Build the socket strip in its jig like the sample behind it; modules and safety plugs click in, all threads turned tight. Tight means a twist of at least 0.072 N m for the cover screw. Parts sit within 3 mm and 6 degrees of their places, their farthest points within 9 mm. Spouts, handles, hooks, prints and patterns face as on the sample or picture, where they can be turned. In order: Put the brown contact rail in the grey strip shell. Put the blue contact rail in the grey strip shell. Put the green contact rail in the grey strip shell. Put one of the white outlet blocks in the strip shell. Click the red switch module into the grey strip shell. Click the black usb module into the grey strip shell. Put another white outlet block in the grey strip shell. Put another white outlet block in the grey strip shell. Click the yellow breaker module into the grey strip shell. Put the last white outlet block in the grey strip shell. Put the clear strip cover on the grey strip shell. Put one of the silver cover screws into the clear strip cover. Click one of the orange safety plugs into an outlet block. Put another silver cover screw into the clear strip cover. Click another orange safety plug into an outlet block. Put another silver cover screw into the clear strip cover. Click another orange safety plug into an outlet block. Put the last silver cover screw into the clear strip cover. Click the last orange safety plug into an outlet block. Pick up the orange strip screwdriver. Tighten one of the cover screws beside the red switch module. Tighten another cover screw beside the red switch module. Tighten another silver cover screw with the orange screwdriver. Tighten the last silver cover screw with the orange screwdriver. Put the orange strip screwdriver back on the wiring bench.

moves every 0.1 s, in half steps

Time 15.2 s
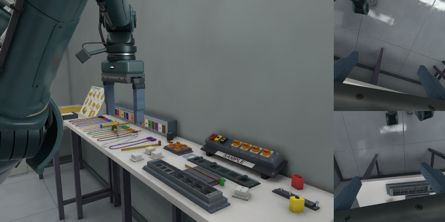C511 R477532399500600500433500574110e480469323 L373554502499600500433500574110e301513486

hold
B501501500
B504504499
B508509498
B512513497
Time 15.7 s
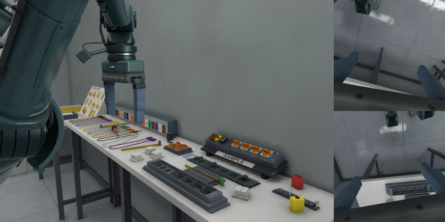C511 R477532400500600500433500574110e480469325 L373554504499600500433499574110e302513488

B516517496
B520521494
B523525493
B526528493
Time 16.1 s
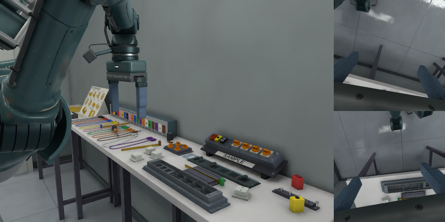C511 R477532411500600500434500575110e479469336 L376554516499600500434499575110e304513502

B529531493
B531533492
B533535491
B535536490
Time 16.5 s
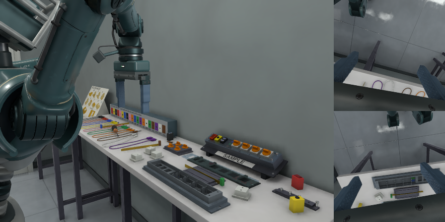C511 R478532428500600500436500577110e478469353 L379554536499600500436500577110e307513522

B536538490
B537539490
B537539491
B536538491
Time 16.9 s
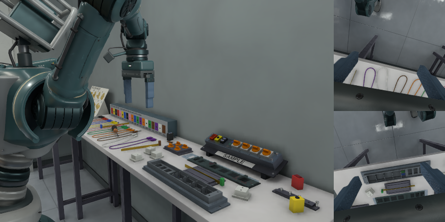C511 R480532448500600500438500579110e478469373 L384554559499600500438500579110e311513547

B535537491
B534536490
B533535491
B531533492
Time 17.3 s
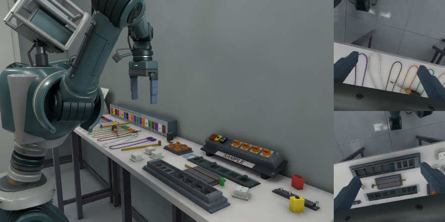C511 R482532466500600500441500580110e478469391 L389554580499600500440500580110e316513571

B528530493
B525527493
B522523494
B519520495
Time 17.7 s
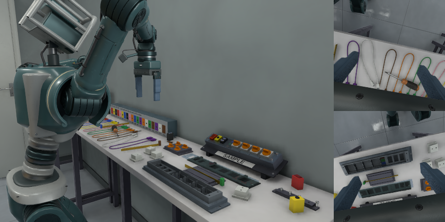C511 R484532481500600500442500582110e478469406 L394554596499600500442500581110e321513588

B515516496
B511512497
B507507498
hold
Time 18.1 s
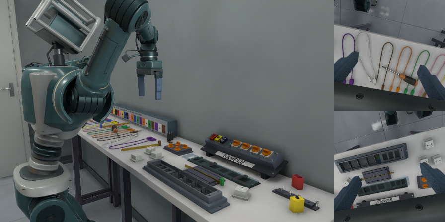C511 R485532487500600500443500582110e479469412 L396554604499600500443500582110e323513596

hold
hold
hold
hold
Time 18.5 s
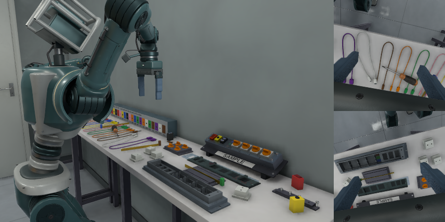C511 R485532487500600500443500582110e479469412 L396554603499600500443500582110e323513596

hold
L500500502500498500500
L503502508498494498500
L508504517495490495500e502510504
L513506527491482493500e505520509
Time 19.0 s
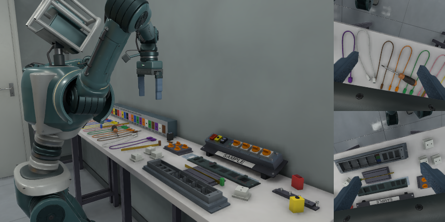C511 R485532487500600500443500582110e479469412 L397554605501600498439502580110e323513597

L516508536489476491500e507522511
L520514546489472491500e510522513
L521518554487466490500e512528515
L522524562485460492500e516530518
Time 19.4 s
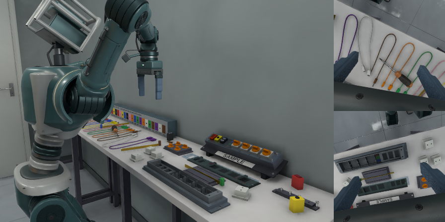C511 R485532487500600500443500582110e479469412 L400557615509599491425513565110e325519599

L523530570483458494500e519530520
L523538574483456496500e527526523
L520542578486454498500e529524525
L516548581488452501500
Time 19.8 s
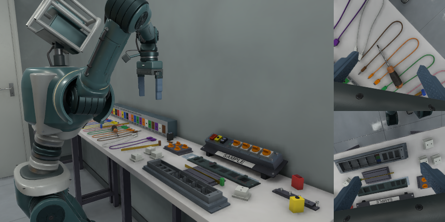C511 R485532487500600500443500582110e479470412 L404565630517597483409522535110e330524604

L512550583489452505500
L506552584491452509500e539516523
L500550585495452511500e539514523
Re502498500 L492546584500452514500e539496520
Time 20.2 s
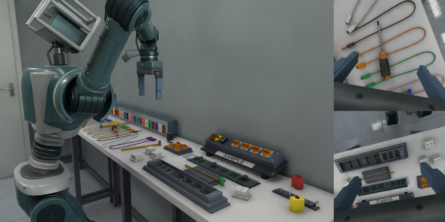C511 R485532487500600500443500582110e479469412 L405576648517597482402517500110e339528609

Re500504500 L486538582502454516500e538488518
Re500504500 L477530589506452517500e540482517
L467524593508452519500e544484517
L465512579510460517500e536484512
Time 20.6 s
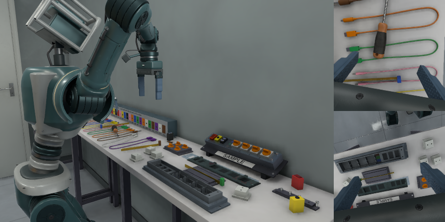C511 R485532487500600500443500582110e479469412 L400582664511599489405507469110e347526613

L467504562510468515500e527484507
L468496552510472513500e521484504
L471494544509478511500e517488504
L478492535509482507500e513490505
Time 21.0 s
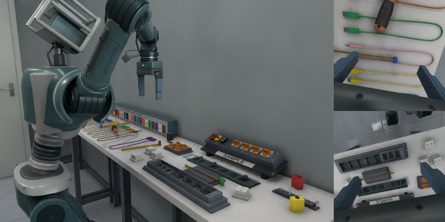C511 R485532487500600500443500582110e479469412 L393582676503600497413501450110e352523614

L485494524507488505500e506492499
L492498513e506492501
Le502498500
L500500500
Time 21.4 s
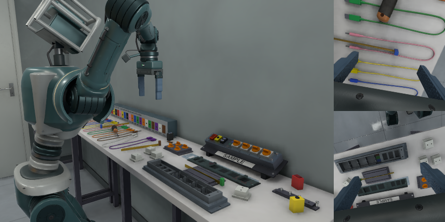C511 R485532487500600500443500582110e479469412 L391581679500600500416500446110e353521615

hold
hold
hold
R502500498500502500500
R503498496502506502500
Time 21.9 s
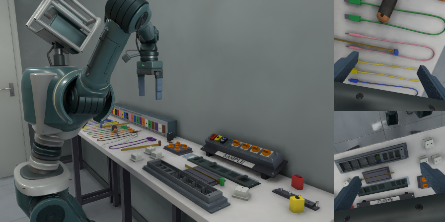C511 R485532487500600500444500583110e479470412 L391582679500600500416500446110e353522615

R505496491502514504500
R507494489505520505500
R508492485505524505500
R510490481507530509500
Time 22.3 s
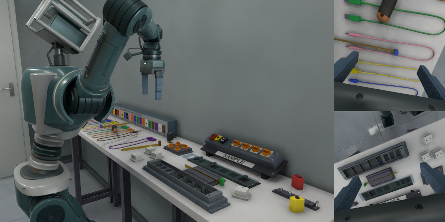C511 R487530484496600504457495590110e478472408 L391582679500600500416500446110e353522615

R510490479507534511500e504530463
R511492474508538513500e507538461
R511492473508542517500e505542457
R511492471509546521500e503546455
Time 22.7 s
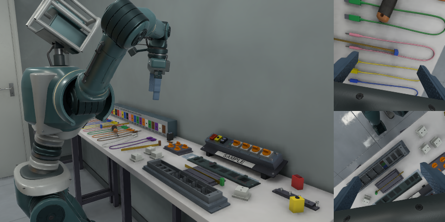C511 R489528479487598513486486598110e479479400 L391582679500600500416500446110e353522615

R508494469509550525500e505554455
R508498469507552527500e507562455
R506502469506550532500e509568459
R503504471505550538500e510574463
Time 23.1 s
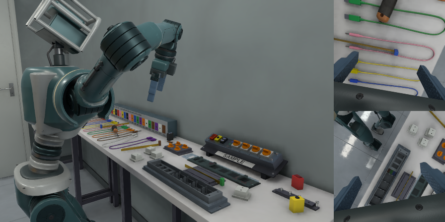C511 R491528472473593525527482595110e481492390 L391582679500600500416500446110e353521615

R501506474503550542500e512582466
R497510476500546546500e515588474
R496512482498542551500e520592483
R497516488496536551500e523598491
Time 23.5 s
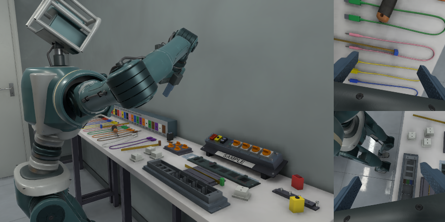C511 R491530467453580538560498580110e484511385 L391581679500600500416500446110e353522615

R496520497494530553500e529600503
R495524509496522551500e530600515
R497526523498514549500e534600528 L500500500
R501528538503506544500e535600540
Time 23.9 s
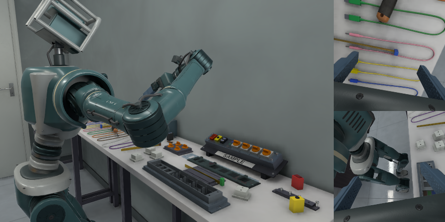C511 R490535470433559544567524570110e490533388 L391582679500600500416500446110e353521615

R501532554507498539500e539596556
R501534574512492535500e541590570
R497534593516490530500e540582580
R495534607515490526500e540574594
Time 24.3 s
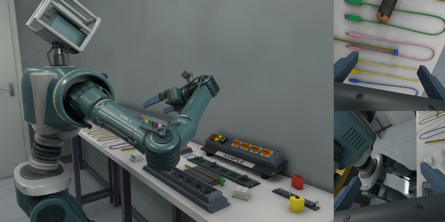C511 R490543487418536544555534576110e499552402 L391581679500600500416500446110e353522615

R488532620511490523500e539560604
R481532629502490520500e540540614
R474532634492490515500e538522618
R468532633483490508500e535504621
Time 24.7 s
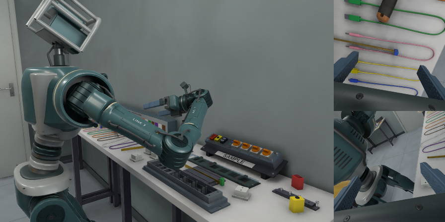C511 R485550514410525536543542580110e507562426 L391581679500600500416500446110e353522615

R461534628476492501500e531486619
R456540622471492493500e524472616
R453544612468494486500e518462613
R452548604467496480500e511452609
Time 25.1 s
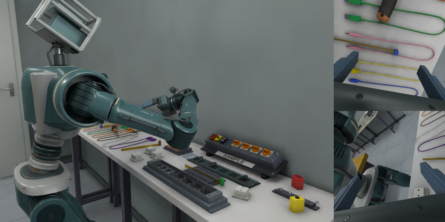C511 R474558539410537522541556572110e512557452 L391581679500600500416500446110e353521615

R453554594469498474500e506442602
R460556583468498468500e498438597
R470558572471500463500e491434590
R483556562473504459500e484436583
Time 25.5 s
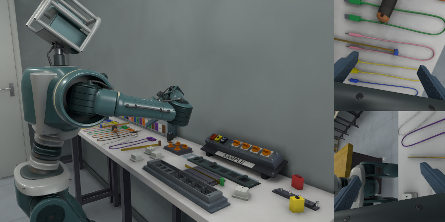C511 R466570556421561510554560560110e511544474 L391581679500600500416500446110e353522615

R495554555477506456500e479434575
R506550548481506456500e474432572
R517544542484506454500e471432562
R529536537486506453500e467440556
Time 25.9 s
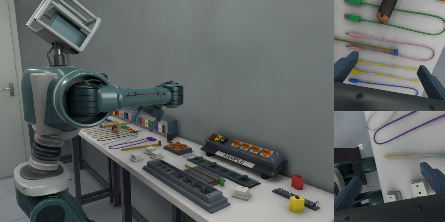C511 R468580566446584502574546549110e505530489 L391582679500600500416500446110e353522615

R536528534489508455500e465444546
R540520531493508457500e465448543
R544512527495508460500e468456534
R543502523495506462500e467460530
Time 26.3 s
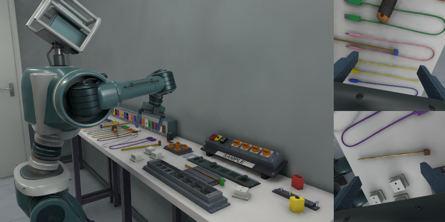C511 R476584572473596499587524543110e498519498 L391582679500600500416500446110e353522615

R541498521498506466500e469464528
R539494520500504470500e473468523
R534492516501504476500e478472515
R528492513500504480500
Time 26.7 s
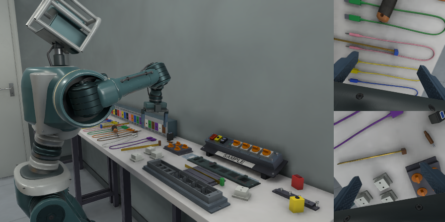C511 R484582576494600500592506540110e492513502 L391581679500600500416500446110e353522615

R521494510500504486500
R513496507501502490500
R506496503
hold
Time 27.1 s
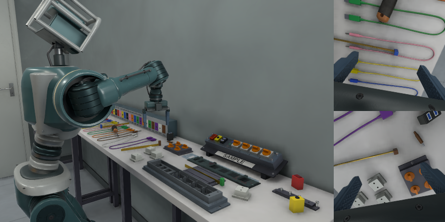C511 R486581577500600500592500539110e490511504 L391581679500600500416500446110e353522615

R500500500
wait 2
R505516505500498500460
R510534513500498500460
R513554521500498500460
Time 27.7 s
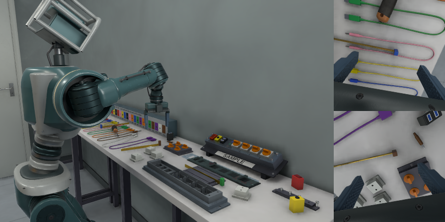C511 R487585578500600500592500539097e489514505 L391581679500600500416500446110e353522615

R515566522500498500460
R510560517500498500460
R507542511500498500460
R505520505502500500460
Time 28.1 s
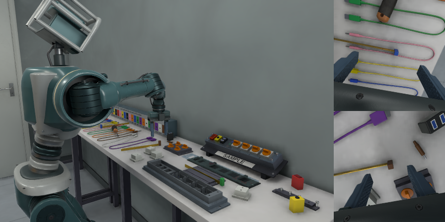C511 R490597582500600499591501541061e485524510 L391581679500600500416500446110e353522615

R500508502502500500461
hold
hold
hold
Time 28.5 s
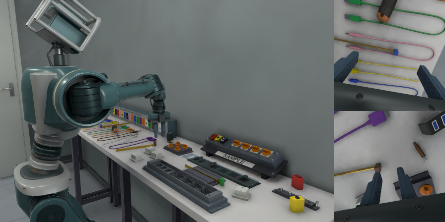C511 R490598582500600500591500541025e485524509 L391581679500600500416500446110e353522615

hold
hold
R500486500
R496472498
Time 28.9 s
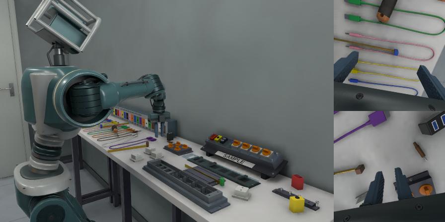C511 R490597582500600500591500541022e485524509 L391582679500600500416500446110e353522615

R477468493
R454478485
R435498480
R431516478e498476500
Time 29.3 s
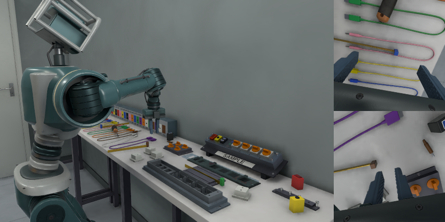C511 R481592580500600501591500541022e487517507 L391581679500600500416500446110e353522615

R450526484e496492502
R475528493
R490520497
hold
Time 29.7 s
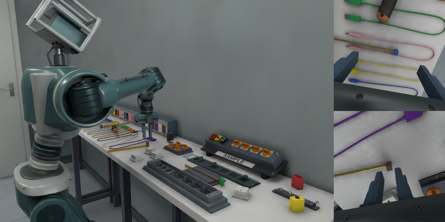C511 R474597577500600500591500541022e487517508 L391581679500600500416500446110e353522615

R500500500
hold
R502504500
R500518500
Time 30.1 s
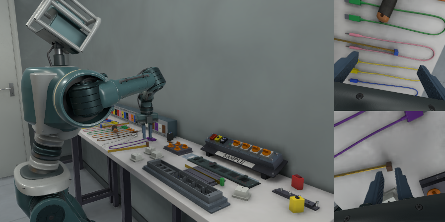C511 R474598577500600500591500541022e487517508 L391581679500600500416500446110e353522615

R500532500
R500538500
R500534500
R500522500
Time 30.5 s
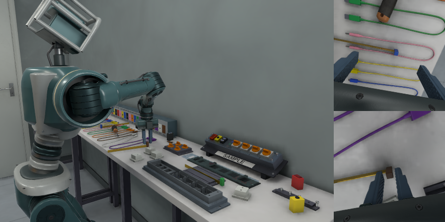C511 R474605577500600500591500541022e486522509 L391581679500600500416500446110e353522615

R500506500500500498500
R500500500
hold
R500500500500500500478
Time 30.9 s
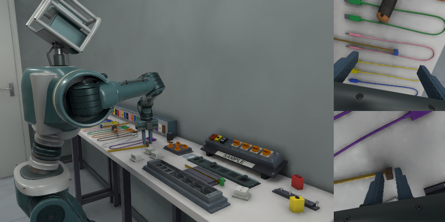C511 R474606577501600500591499541021e486522509 L391581679500600500416500446110e353522615

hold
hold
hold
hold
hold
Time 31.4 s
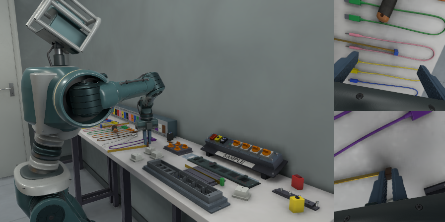C511 R474606577501600500591499541011e486522509 L391581679500600500416500446110e353522615

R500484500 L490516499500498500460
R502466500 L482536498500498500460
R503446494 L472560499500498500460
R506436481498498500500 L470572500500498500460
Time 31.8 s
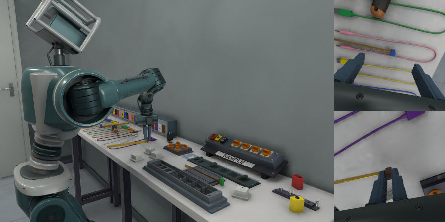C511 R474597576501600500591499541011e487518508 L386590679500600500417500445084e351524614

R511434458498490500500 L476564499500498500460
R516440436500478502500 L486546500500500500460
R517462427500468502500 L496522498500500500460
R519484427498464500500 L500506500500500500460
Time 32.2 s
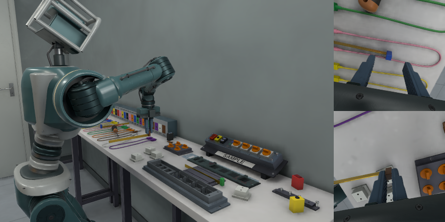C511 R478587564500600501583499556011e496507497 L384598678500600500417500444048e350526614

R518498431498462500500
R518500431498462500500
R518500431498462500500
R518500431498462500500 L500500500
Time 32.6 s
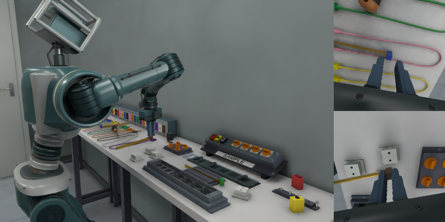C511 R482587549501600500564499577011e504505485 L384599679500600500417500444022e350526614

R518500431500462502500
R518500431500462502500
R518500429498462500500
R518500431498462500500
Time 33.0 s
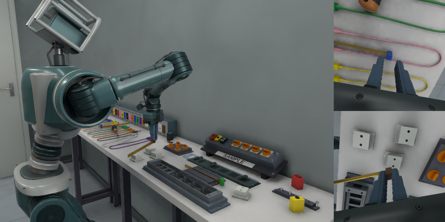C511 R486587534500600500540500592011e510504471 L384599679500600500417500444022e350526614

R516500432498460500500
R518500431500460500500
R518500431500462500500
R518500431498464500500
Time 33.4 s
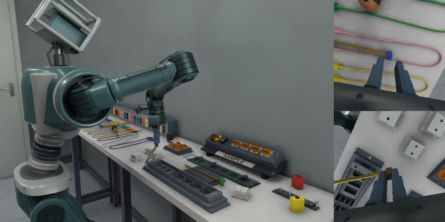C511 R490587520500600501512499599011e514504456 L384599679500600500417500444022e350526614

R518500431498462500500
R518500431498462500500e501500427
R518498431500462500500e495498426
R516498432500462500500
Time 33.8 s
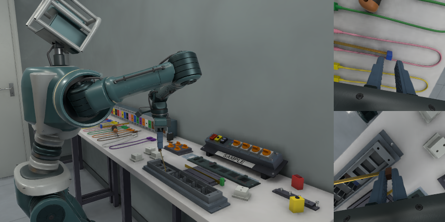C511 R494587505500600501484499599011e514505440 L384599679500600500417500444022e350526614

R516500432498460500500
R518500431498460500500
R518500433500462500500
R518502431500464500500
